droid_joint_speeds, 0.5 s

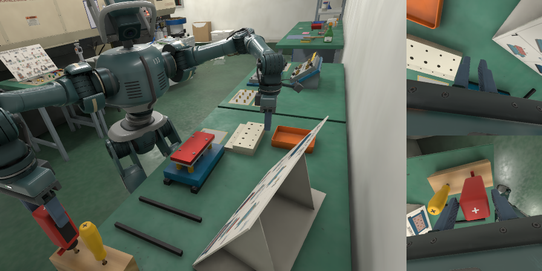R joints 116 62 -110 74 -78 97 -107, 494 -453 206, -1 3 -100, -89 -46 -1, 60. L joints 108 31 -110 73 -72 85 69, 561 200 163, 0 0 -100, 51 -86 0, 16. Torso joints 353. Base. Camera 963 -400 565, -67 53 -52, 65 75 -9

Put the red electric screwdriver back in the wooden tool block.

[0.22, -0.02, 0.08, 0.21, 0.09, 0.23, 0.26, 0.46, 0.00, 0.00, 0.00, -0.01, 0.00, 0.01, 0.00, 0.85, -0.003, 0.000, 0.000, 0.000]
